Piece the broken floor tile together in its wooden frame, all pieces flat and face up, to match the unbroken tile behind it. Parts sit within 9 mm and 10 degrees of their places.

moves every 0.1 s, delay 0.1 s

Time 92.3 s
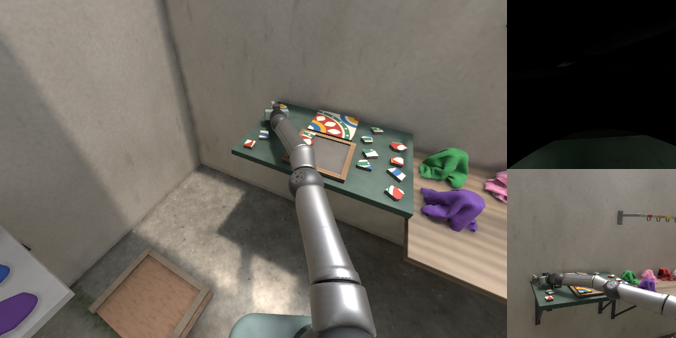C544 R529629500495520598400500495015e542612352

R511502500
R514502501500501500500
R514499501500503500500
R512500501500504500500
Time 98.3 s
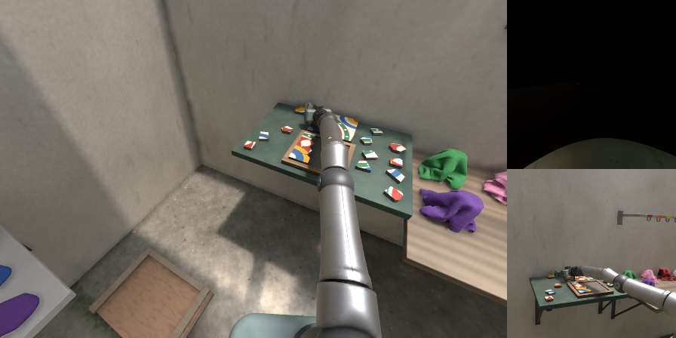C544 R574629495492527596400500491015e562610350

R490499500500496500500
R490500500501496500500e498499500
R489500499501495500500
R489499498500495500500
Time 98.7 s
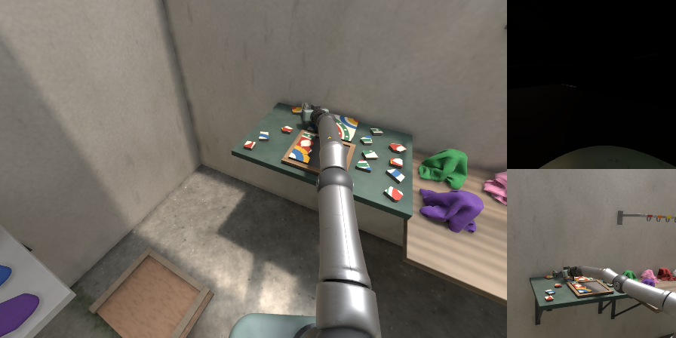C544 R570629495485526595401500485015e561609351

R490500498500495500500
R488499498500494500500
R488500498500494500500
R488500498500494500500
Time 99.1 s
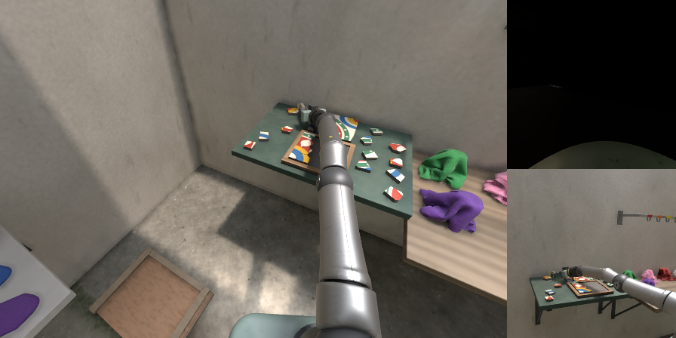C544 R565629494478527594403501477015e561609350

R488499498500495501500
R488500497500495500500
R487500497500494500500
R489500497500495500500
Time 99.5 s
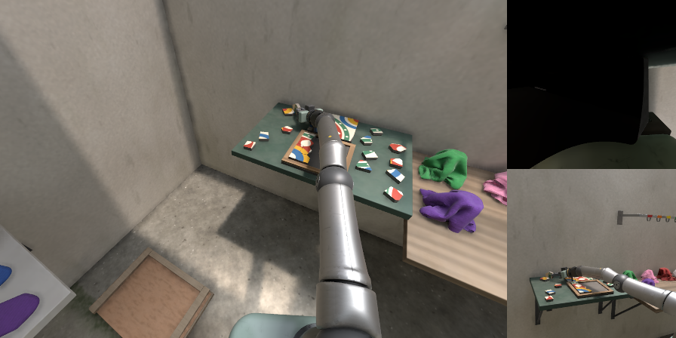C544 R559629493470527592405500469015e561610351

R488501497500495500500
R488498496500494500500
R489500497500494500500
R488500496500494500500
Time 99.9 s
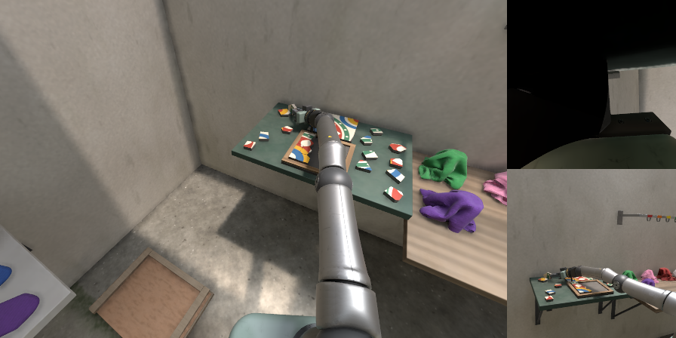C544 R555629492464527589407501462015e560609351

R488500496500495501500
R488500496500495501500
R488500495500494500500
R488500495500494500500
